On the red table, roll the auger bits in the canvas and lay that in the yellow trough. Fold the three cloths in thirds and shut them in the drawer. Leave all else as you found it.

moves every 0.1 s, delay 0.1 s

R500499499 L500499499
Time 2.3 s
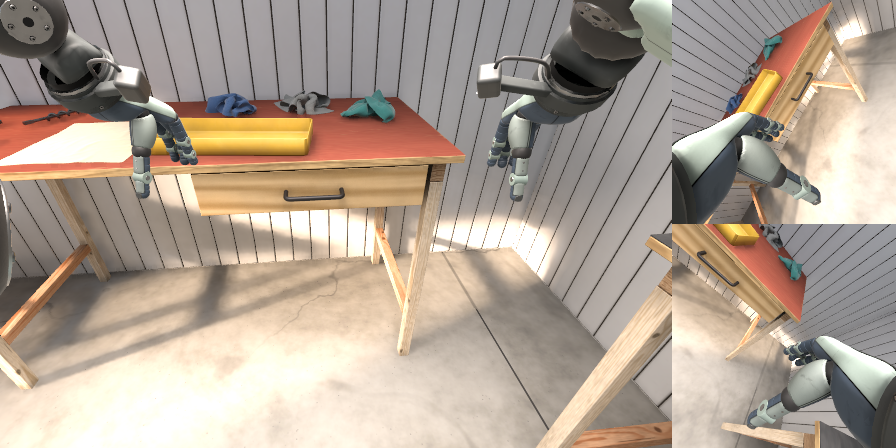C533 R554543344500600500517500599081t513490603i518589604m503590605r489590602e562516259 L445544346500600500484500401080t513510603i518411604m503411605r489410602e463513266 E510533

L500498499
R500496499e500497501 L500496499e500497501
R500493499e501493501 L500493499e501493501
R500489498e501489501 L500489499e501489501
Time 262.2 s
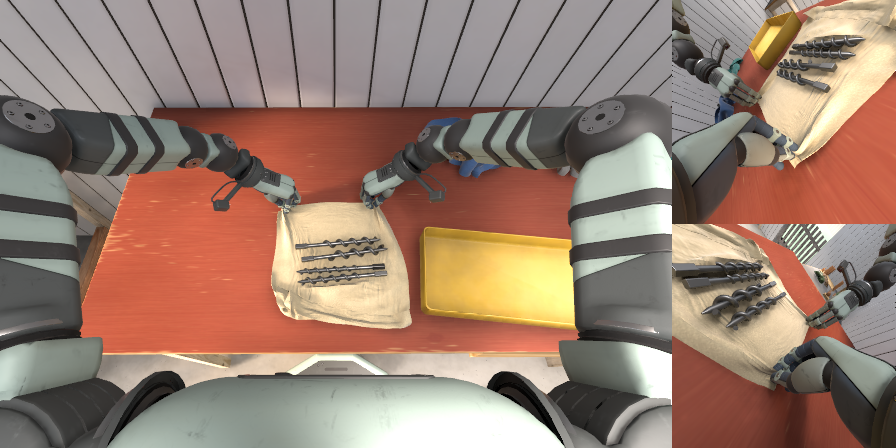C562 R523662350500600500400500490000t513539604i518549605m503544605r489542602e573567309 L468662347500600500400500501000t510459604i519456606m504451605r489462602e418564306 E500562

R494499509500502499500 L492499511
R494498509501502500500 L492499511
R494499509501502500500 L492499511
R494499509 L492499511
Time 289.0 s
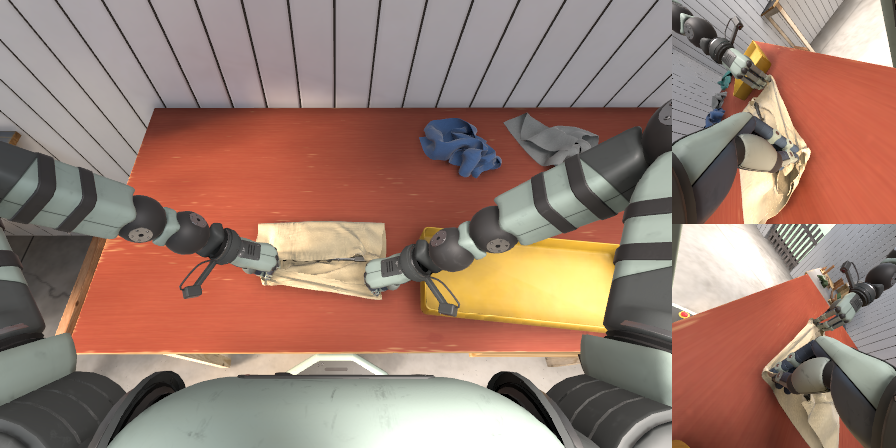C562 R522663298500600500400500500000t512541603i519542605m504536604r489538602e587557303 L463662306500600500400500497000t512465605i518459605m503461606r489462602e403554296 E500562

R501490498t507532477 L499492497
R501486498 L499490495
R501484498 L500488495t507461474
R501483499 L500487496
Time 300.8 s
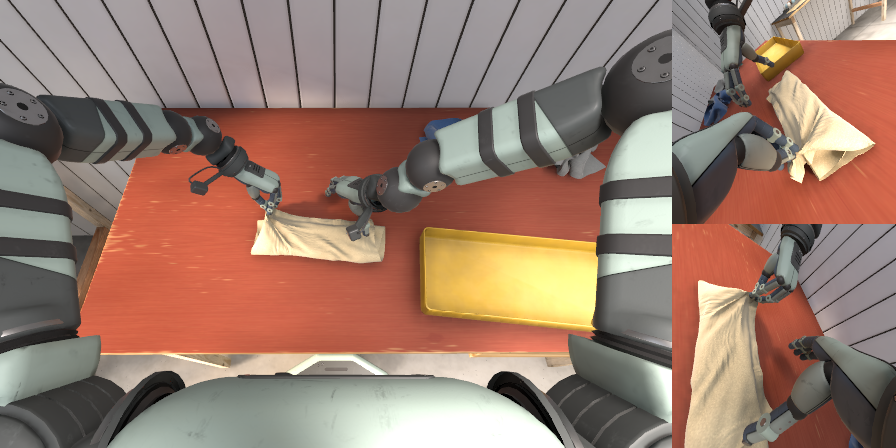C562 R505648334497600496446501584081t513478597i518600598m503601599r490601596e566547307 L462655341500597476400500500000t511461603i519458606m503458607r489462602e419560306 E500562

R487501492502518499500
R487501492502518499500
R487501492502518499500e461505502
R488501492502518499500e462508501
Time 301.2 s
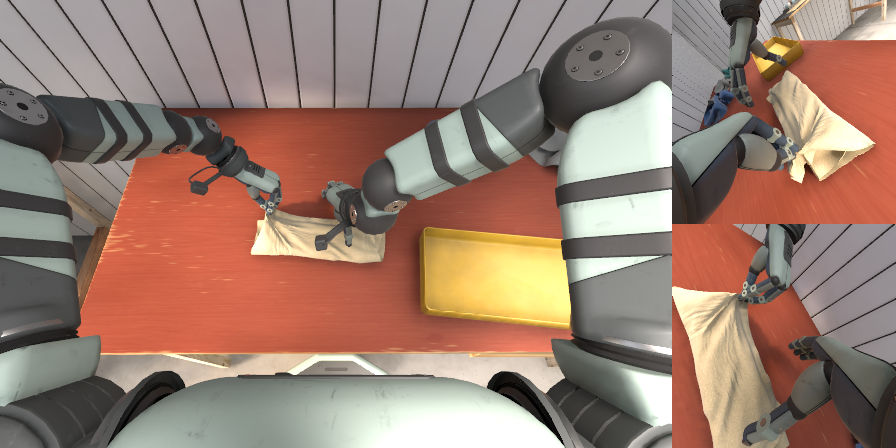C562 R500648331497600500470499595081t513478597i518600598m503601599r490601596e550548308 L462655341500597476400500500000t511461603i519458606m503458607r489462602e419560306 E500562

R488501492503518500500
R489500492503517500500
R490500492503516499500
R492500493502514499500
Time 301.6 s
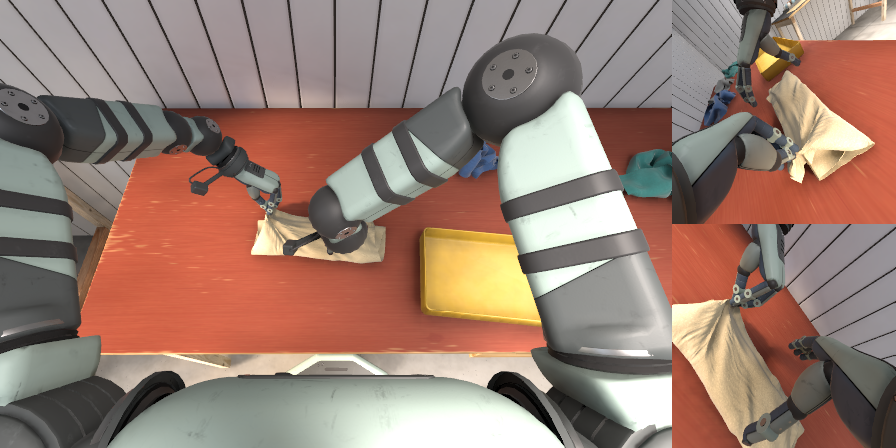C562 R495649329498600504494495600081t513478597i518600598m503601599r490601596e534551307 L462655341500597476400500500000t511461603i519458606m503458607r489462602e419560306 E500562

R493500494501511500500
R496500496501507500500
hold
hold
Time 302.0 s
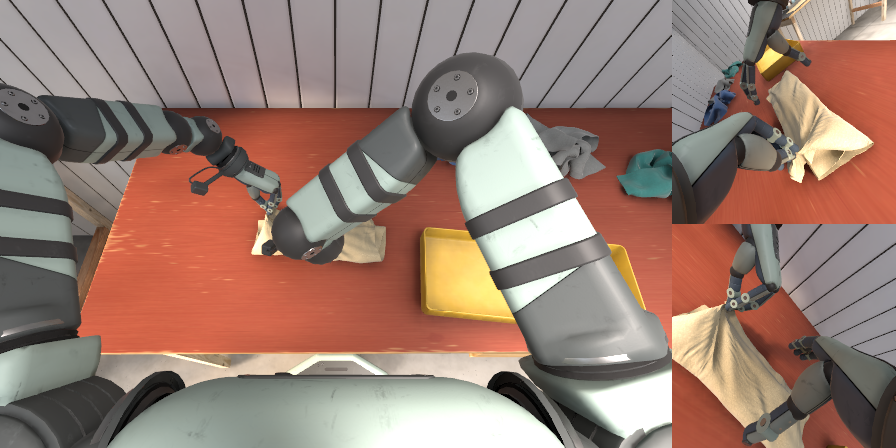C562 R493649327500600506507494600081t513478597i518600598m503601599r490601596e528553305 L462655341500597476400500500000t511461603i519458606m503458607r489462602e419560306 E500562

hold
hold
R501510500
R501521501
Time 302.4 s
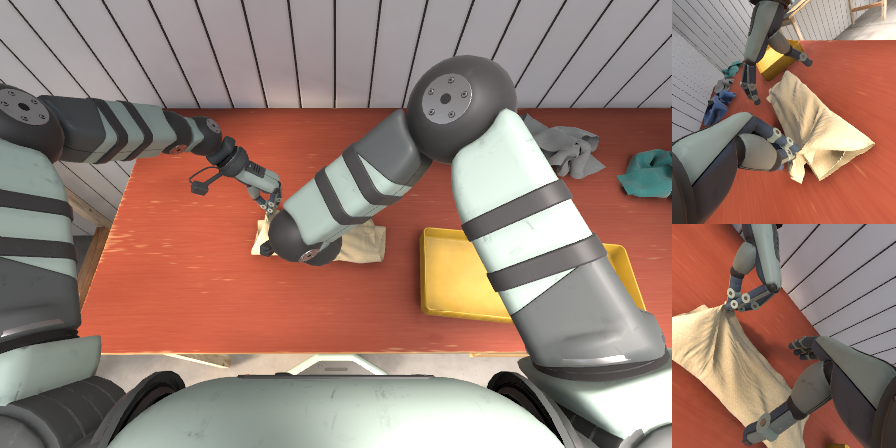C562 R493650327500600507507493600081t513478597i518600598m503601599r490601596e527554305 L462655341500597476400500500000t511461603i519458606m503458607r489462602e419560306 E500562

R502528501
R502526501e501526505
R502516500e503518504
Re502508502
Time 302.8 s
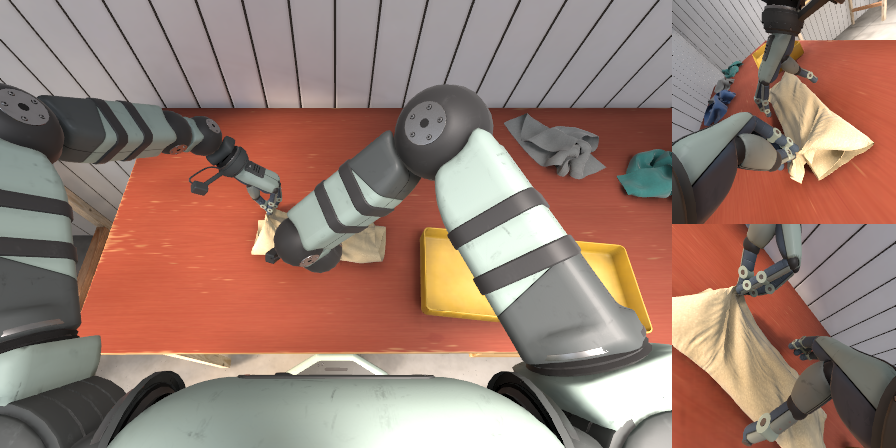C562 R493660328500600506507494600081t513478597i518600598m503601599r490601596e527563306 L462655341500597476400500500000t511461603i519458606m503458607r489462602e419560306 E500562

R501499499501500500500
hold
hold
hold
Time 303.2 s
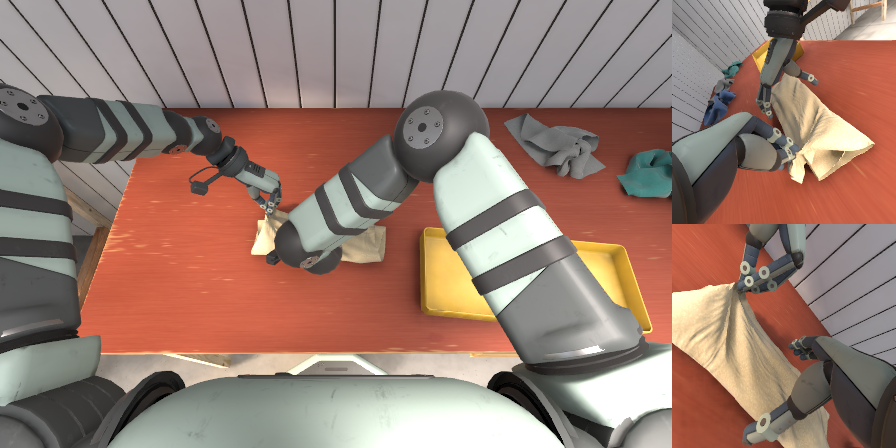C562 R493660328500600507507493599081t513478597i518600598m503601599r490601596e526563306 L462655341500597476400500500000t511461603i519458606m503458607r489462602e419560306 E500562

R501501499
R501502499
R501503499
R500504499
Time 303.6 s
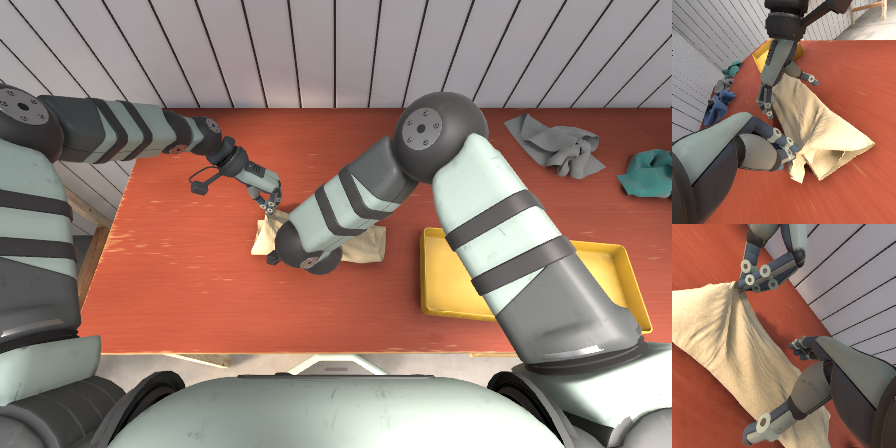C562 R493661328500600507507493599081t513478597i518600598m503601599r490601596e526564306 L462655341500597476400500500000t511461603i519458606m503458607r489462602e419560306 E500562

R500505499e502509502
R500505499e505511503
R501505499e507511503
R501505499e505511503
